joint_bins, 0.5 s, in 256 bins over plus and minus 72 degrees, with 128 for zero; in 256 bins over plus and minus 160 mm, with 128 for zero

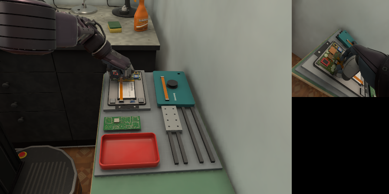R joints 96 26 -114 111 45 -70 100, 512 -24 908, 3 0 -100, 100 0 3, 7, tips 14 25 90, 15 54 92, 5 36 62, -8 33 56, -18 33 50. Torso joints 654. Base. Camera 520 -646 1317, 10 78 -61, 99 -9 5

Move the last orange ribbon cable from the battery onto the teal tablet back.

127 128 128 128 127 128 128 10 128 131 128 128 124 128 128 128 128 128 128 128 128 128 128 128 128 128 128
